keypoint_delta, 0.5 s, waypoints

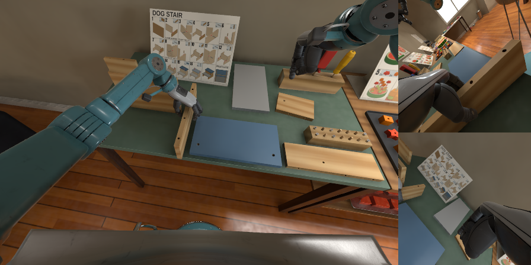R 246 265 358, 0 100 0, 2 0 100, 0, tips 21 44 80, 18 48 125, 6 44 75. L -47 499 417, 1 100 0, -98 1 19, 44, tips 15 -17 125, 21 -76 125, 5 -76 125. Base. Camera 1367, 0 83 56, 100 0 0

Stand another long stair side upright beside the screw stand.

Rt500500500i499500500m500500500 L493436457t500500500i500500500m500500500
